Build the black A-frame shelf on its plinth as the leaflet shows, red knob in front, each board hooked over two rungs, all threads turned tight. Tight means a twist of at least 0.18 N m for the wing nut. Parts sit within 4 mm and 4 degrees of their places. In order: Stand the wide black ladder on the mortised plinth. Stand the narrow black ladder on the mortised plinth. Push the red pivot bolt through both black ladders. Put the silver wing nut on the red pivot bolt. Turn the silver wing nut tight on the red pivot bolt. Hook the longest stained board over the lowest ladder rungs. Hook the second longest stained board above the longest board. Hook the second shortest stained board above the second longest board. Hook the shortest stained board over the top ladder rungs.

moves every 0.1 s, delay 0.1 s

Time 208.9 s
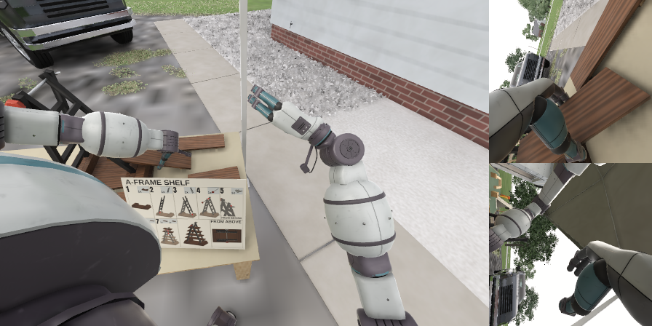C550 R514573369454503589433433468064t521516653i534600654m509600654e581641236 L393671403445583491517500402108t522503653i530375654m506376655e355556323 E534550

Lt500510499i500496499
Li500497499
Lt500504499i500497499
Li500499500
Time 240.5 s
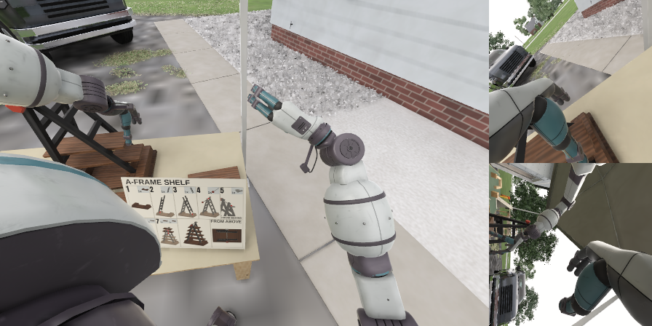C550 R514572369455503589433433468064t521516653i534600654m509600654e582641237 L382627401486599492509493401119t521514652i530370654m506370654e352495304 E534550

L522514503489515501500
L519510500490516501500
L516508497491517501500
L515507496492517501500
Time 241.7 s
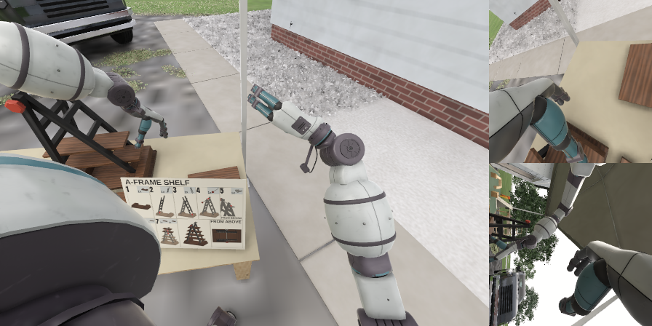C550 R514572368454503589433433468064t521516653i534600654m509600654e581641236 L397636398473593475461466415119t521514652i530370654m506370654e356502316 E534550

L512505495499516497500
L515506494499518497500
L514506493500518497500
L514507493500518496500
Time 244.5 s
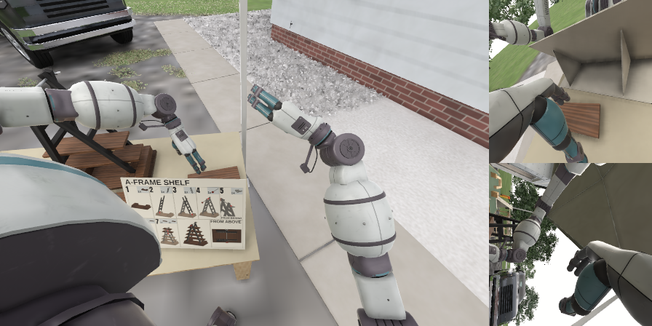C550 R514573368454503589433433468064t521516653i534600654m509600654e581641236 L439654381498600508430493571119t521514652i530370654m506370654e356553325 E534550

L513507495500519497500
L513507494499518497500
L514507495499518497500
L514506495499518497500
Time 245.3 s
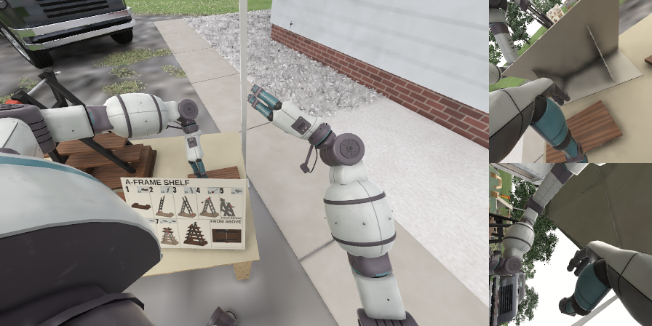C550 R514573368455503589433433468064t521516653i534600654m509600654e581641236 L451660377512599504477499597119t521514652i530370654m506370654e366571331 E534550

hold
L500500499
hold
L500502500
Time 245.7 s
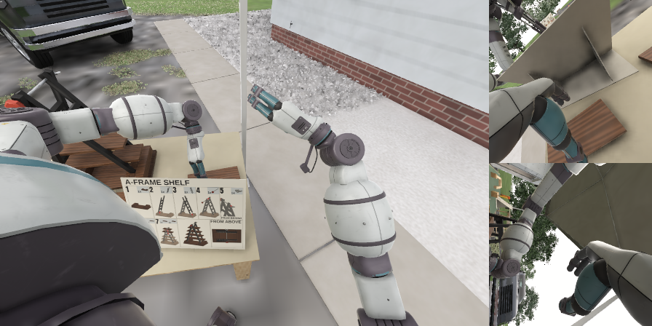C550 R514573368454503589433433468064t521516653i534600654m509600654e581641236 L451660376512599503480499598119t521514652i530370654m506370654e367572331 E534550

L500514501
L500527500
L500535500
L500535500e508514501
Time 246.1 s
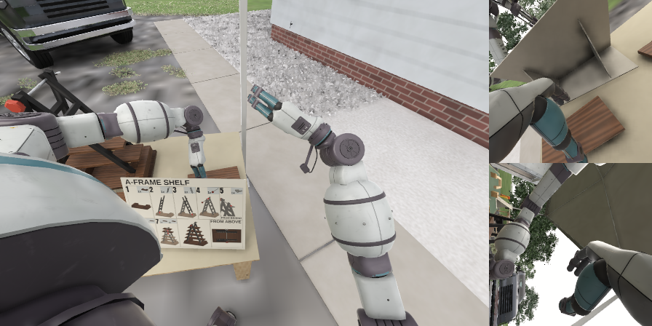C550 R514573368454503589433433468064t521516653i534600654m509600654e581641236 L451670376512599503480500598119t521514652i530370654m506370654e369577331 E534550

L501530500
L501523501
L502519500
L501514500
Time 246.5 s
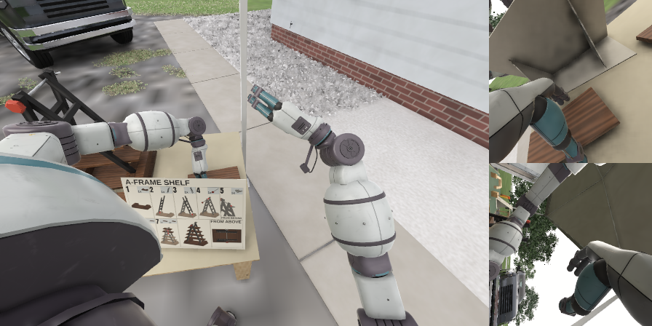C550 R514573368454503589433433468064t521516653i534600654m509600654e581641236 L452681377512599503480500598119t521514652i530370654m506370654e373583332 E534550

L501507500
hold
hold
hold
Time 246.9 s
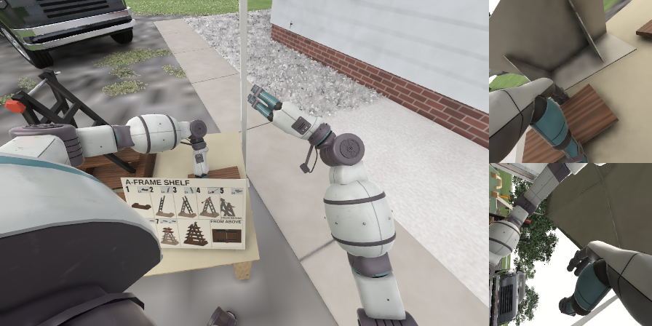C550 R514573368454503589433433468064t521516653i534600654m509600654e581641236 L452683377512599503480499598119t521514652i530370654m506370654e373584332 E534550

Lt500498500i500505501m500502500
Lt500495501i500508501m500505500
Li500507501m500505500
Lt500494501i499500500m500505500
Lt500493500i500498500m500505500
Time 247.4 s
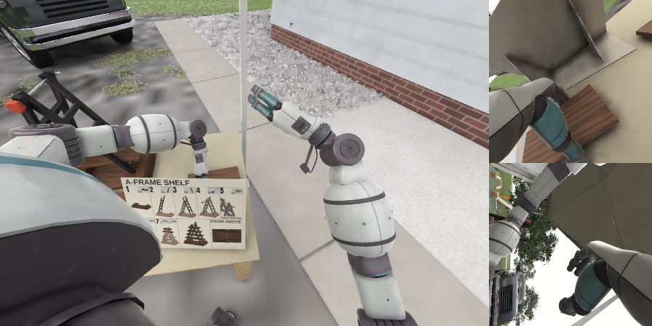C550 R514573368454503589433433468064t521516653i534600654m509600654e581641236 L452683377512599503480499598113t521509653i530378655m506374654e373584332 E534550

Lt500494500m500505500
Lt500501500m500505500
Lt500494501i500504501m500502500
Lt500483502i499511502m500505501
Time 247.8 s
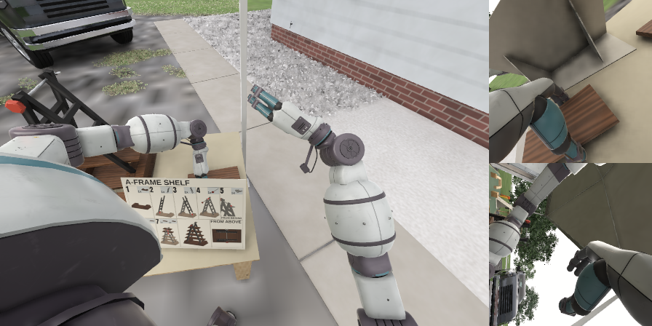C550 R514573368454503589433433468064t521516653i534600654m509600654e581641236 L452683377512599503480499598107t521505653i530377655m506379654e373584332 E534550

Lt501472502i499516503m500508501
Lt501472501i500517502m500510500
Lt501472501i500517502
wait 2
L500492500
L500484500
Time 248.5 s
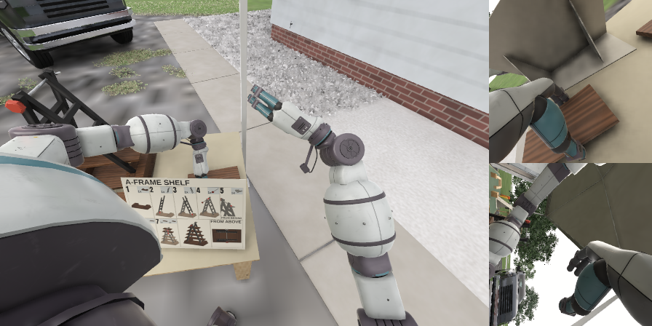C550 R514573368454503589433433468064t521516653i534600654m509600654e581641236 L452683377512599503480499598102t522502654i530379655m506379654e373583332 E534550

L500476500
L500472500
L500472501
L500478500
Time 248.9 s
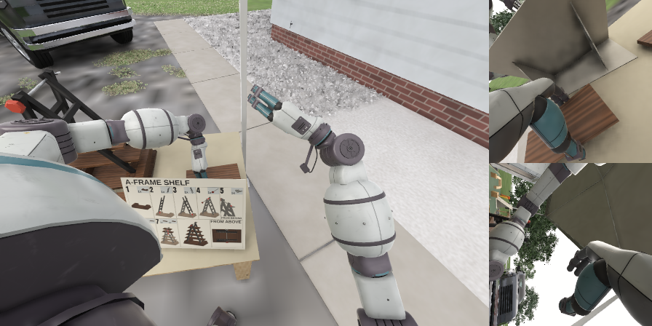C550 R514573368454503589433433468064t521516653i534600654m509600654e581641236 L452673377512599504480499598102t522502654i530379655m506379654e370578332 E534550

L500487499
hold
hold
hold
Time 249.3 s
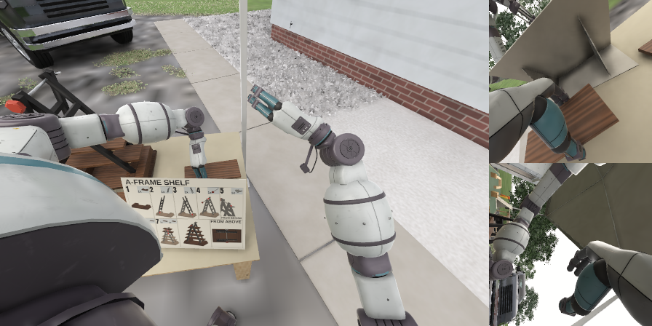C550 R514573368454503589433433468064t521516653i534600654m509600654e581641236 L452668377512599503480499598102t522502654i530379655m506379654e369576332 E534550

R510508498495502499500e526491492 L507488500500495500500
R521517496489504497500e545484484 L514475500500490500500
R531522494486505496500e550480480 L521464500500488500500
R534525493484505496500e548479479 L523462499500486500500
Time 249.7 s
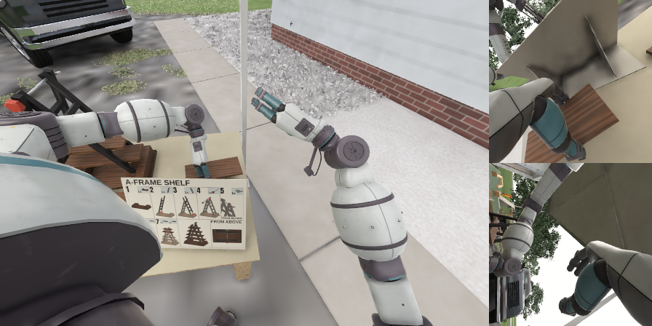C550 R520578368458514590430432478064t521516653i534600654m509600654e596636230 L456661377511599504471499596102t522502654i530379655m506379654e368573332 E534550

R536526495484506497500e547477478 L524459500500485499500
R536527497484508497500e544475478 L524459500500484499500
R537526496484509497500e540475478 L524458500500484499500
R537525494485509498500e535476478 L524457500500484499500t499472501
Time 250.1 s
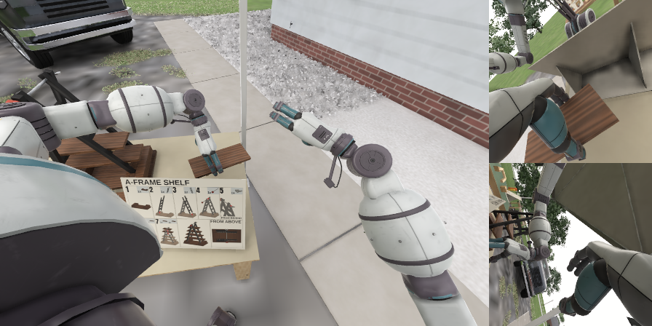C550 R536590365468536588426433501064t521516653i534600654m509600654e614626221 L466644376509599507450498587102t522502654i530379655m506379654e366567332 E534550

R537526493486510499500 L525458500499484499500
R536524492486511499500 L525458500500484499500
R534524490486511500500 L525458500500484499500
R534523488487512500500 L525457500500484499500
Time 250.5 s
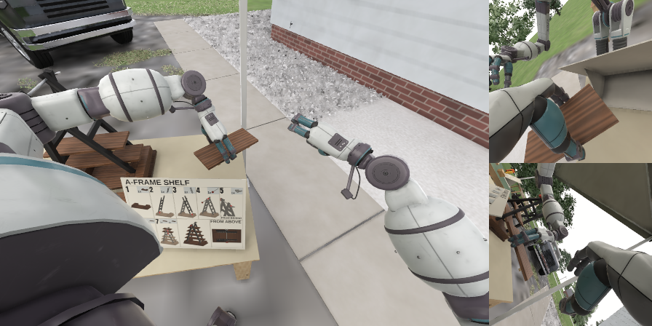C550 R552601362481555582427436526064t521516653i534600654m509600654e624619211 L477626376507599509431498572102t520502654i530379655m506379654e365563333 E534550

R533524486488513500500e497509475 L525458500500484499500e502491504
R532522485488514501500e492513476 L525458500500484499500
R533522485489514501500e490514477 L524459500500485499500
R533520485490514501500 L523460499500486499500
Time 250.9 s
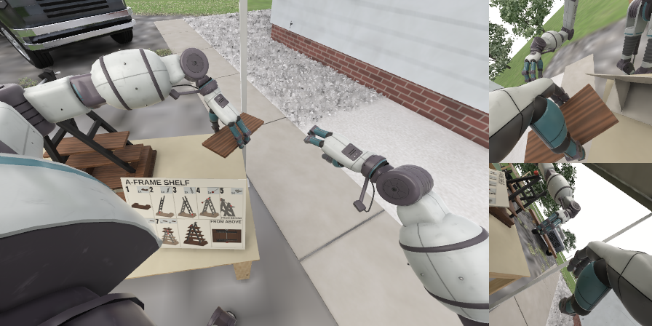C550 R567612356495568573436442550064t521516653i534600654m509600654e622623201 L487608377505599511415499553102t520502653i530379655m506379654e368561336 E534550

R531519485491514501500 L521464500500486499500t502472501
R529517487492514501500 L519468500500488499500
R524514489494512501500 L516473500500490499500
R519510492495509501500 L512479500501492500500
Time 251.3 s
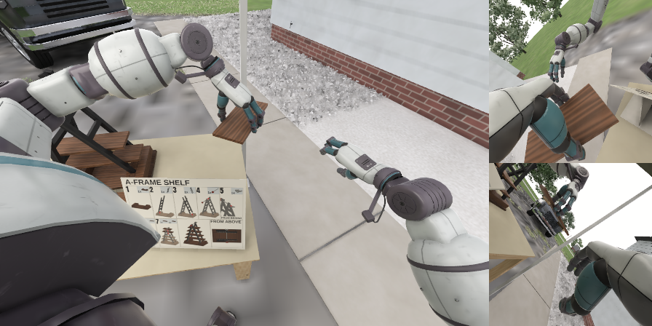C550 R580621349507577563449448568064t521516653i534600654m509600654e618628194 L496593377504599511407499536102t521502654i530379655m506379654e372561339 E534550

R510506496 L507488500
R503502499499502500500
L500500500500500499500
hold
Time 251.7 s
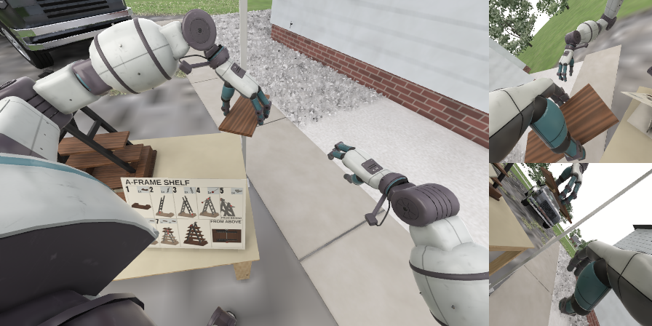C550 R584623347510579560454450573064t521516653i534600654m509600654e617629192 L498589376503599512405499531102t521502654i530379655m506379654e373561340 E534550

hold
B501500501
B503501511
B506503528
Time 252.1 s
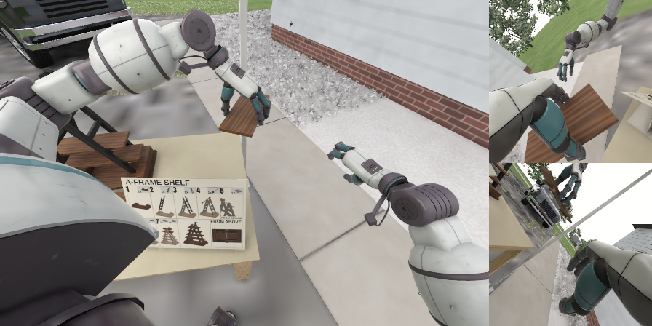C550 R584623348510579560454450573064t521516653i534600654m509600654e617629194 L498589376503599512405500531102t521502654i530379655m506379654e372561340 E534550

B510505542
B511505545
B509504536
B504502518
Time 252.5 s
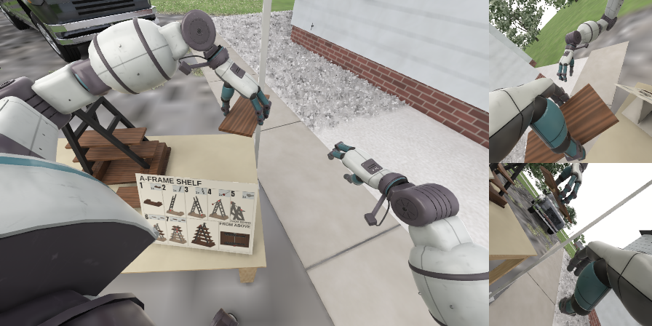C550 R584623347510579560454450573064t521516653i534600654m509600654e618629194 L498589376504599512405500531102t521502654i530379655m506379654e372561338 E534550

B501500504
B500499500
B500500503
B501500505
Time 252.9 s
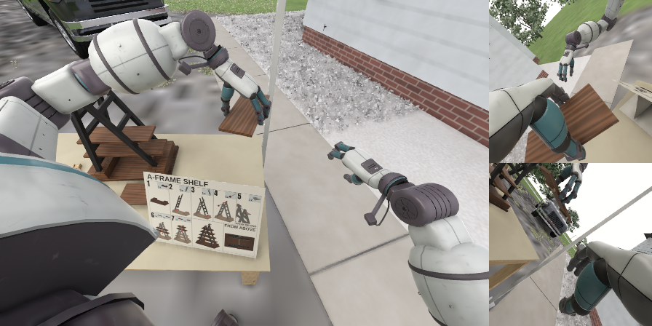C550 R584623348510579560454450573064t521516653i534600654m509600654e617629193 L498589377504599512405500531102t521502654i530379655m506379654e372561340 E534550

B502501507
B502501508
B502501510
B502501511
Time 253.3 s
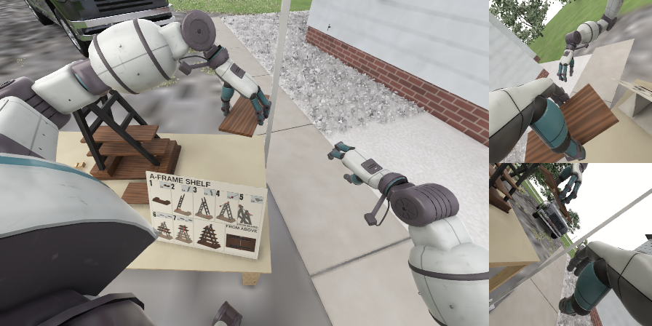C550 R584623347510579560454450573064t521516653i534600654m509600654e617629193 L498589376504599512405500531102t521502654i530379655m506379654e372561339 E534550

B503501512
B503501513
B504501514
B504502515
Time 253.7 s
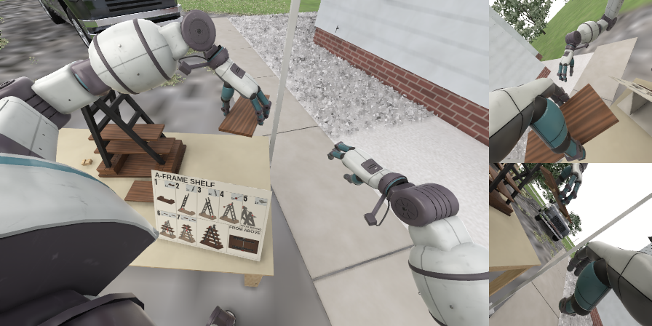C550 R584623347510579560454450573064t521516653i534600654m509600654e617629193 L498589376503599512405500531102t521502654i530379655m506379654e372561339 E534550

L500499500 B504502516
B503502517
B504501517
B504501517
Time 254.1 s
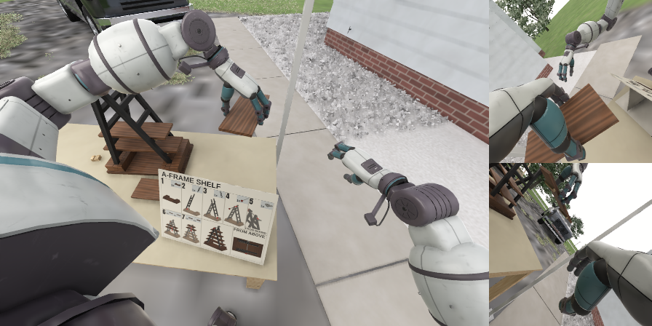C550 R584623347510579560454450573064t521516653i534600654m509600654e617629193 L498589376503599512405500531102t521502654i530379655m506379654e372561339 E534550

B504502518
B504502518
B505502518
B504501518
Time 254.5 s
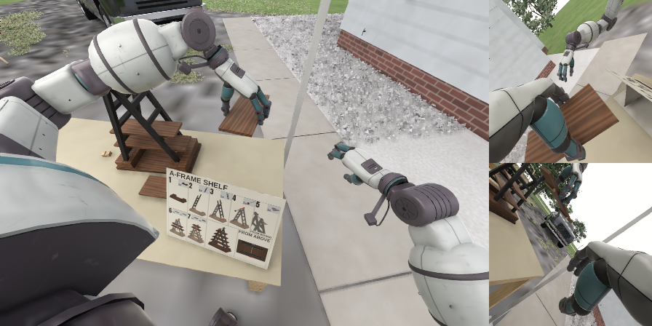C550 R584623347510579560454450573064t521516653i534600654m509600654e617629194 L498589376503599512405500531102t521502654i530379655m506379654e372561339 E534550

B504501518
B504502517
B504502516
B504501516
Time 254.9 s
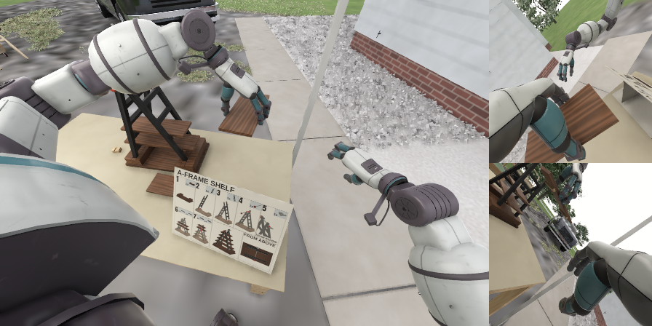C550 R584623348510579560454450573064t521516653i534600654m509600654e617629194 L498589377503599512405500531102t521502654i530379655m506379654e372561340 E534550

B504501515
B503502514
B503502513
B503501512
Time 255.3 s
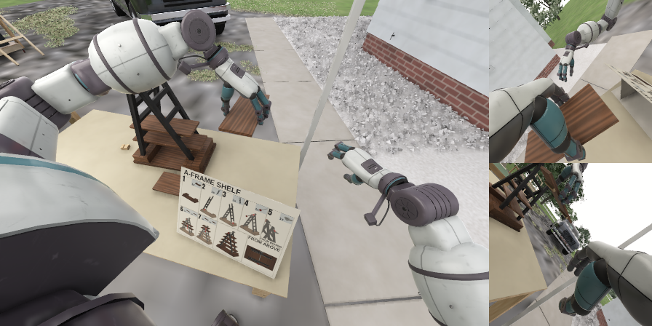C550 R584623347510579560454450573064t521516653i534600654m509600654e617629193 L498589376503599512405500531102t521502654i530379655m506379654e372561339 E534550

B503501511
B502501510
B502500508
B501500507
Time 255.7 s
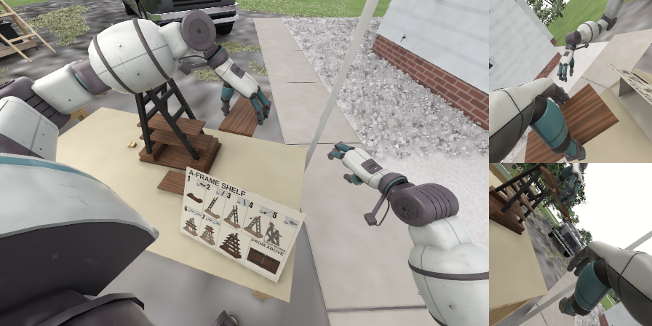C550 R584623347510579560454450573064t521516653i534600654m509600654e617629193 L498589376503599512405500531102t521502654i530379655m506379654e372561339 E534550

B501501505
B501501504
hold
hold
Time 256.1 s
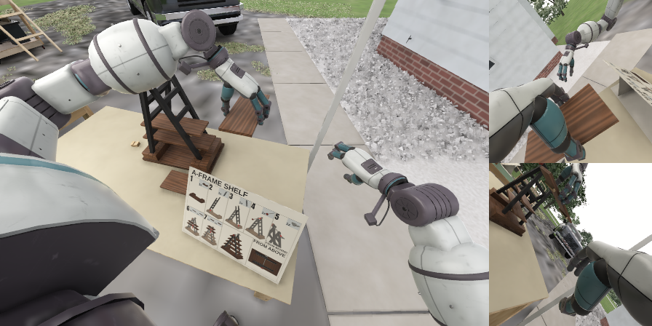C550 R584623347510579560454450573064t521516653i534600654m509600654e617629192 L498589377504599512405500531102t521502654i530379655m506379654e373561340 E534550

hold
hold
hold
hold
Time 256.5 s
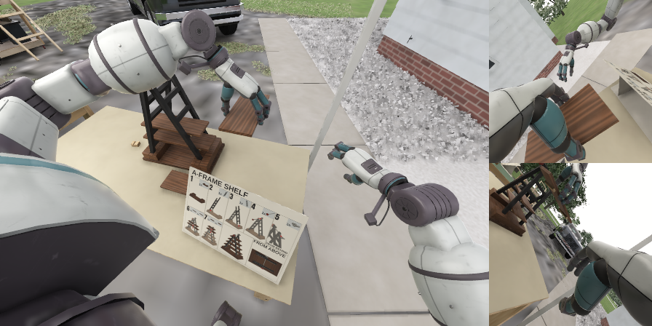C550 R584623348510579560454450573064t521516653i534600654m509600654e617629192 L498589377503599512405500531102t521502654i530379655m506379654e373561340 E534550

hold
hold
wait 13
L496503505501493500500
L493506511501485500500
